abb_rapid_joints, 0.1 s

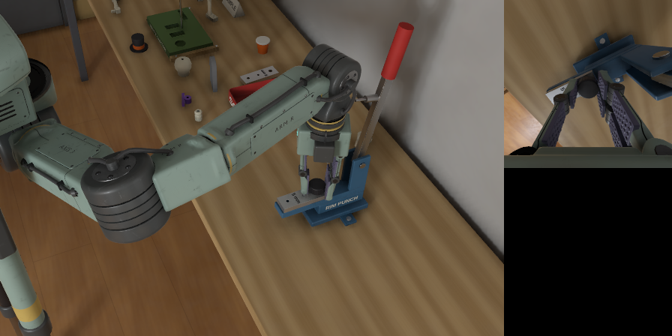R joints 94 110 -85 98 110 -92 137, 599 -337 79, 0 0 -100, 75 -66 0, 29. Torso joints 555. Base. Camera -2 -875 927, 45 54 -71, 78 -63 1
MoveAbsJ [93.9,109.7,-84.6,98.2,110.4,-92.1,136.9], vmax, fine, tool0;
g_MoveTo 28.7;
Set_torso [555.3];
Set_base [0.0,0.0,0.0];

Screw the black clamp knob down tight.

MoveAbsJ [93.8,110.2,-85.1,97.9,110.8,-91.7,143.8], vmax, fine, tool0;
g_MoveTo 0.0;
